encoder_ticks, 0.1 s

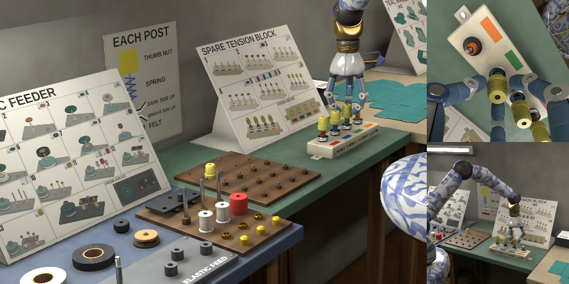R joints 41 40 -7 89 5 52 -148, 420 -372 92, -1 0 -100, -15 99 0, 32, tips 0 -24 147, 21 12 147, -20 12 147. Torso joints 521. Base. Camera -34 1266 582, 44 -84 -32, -89 -45 -4
2514,2502,1971,3059,2103,2637,369,32,0,-24,147,21,12,147,-20,12,147,521,0,0,2048

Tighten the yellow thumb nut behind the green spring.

2514,2502,1971,3059,2104,2637,372,26,0,-20,147,17,10,147,-17,9,147,521,0,0,2048
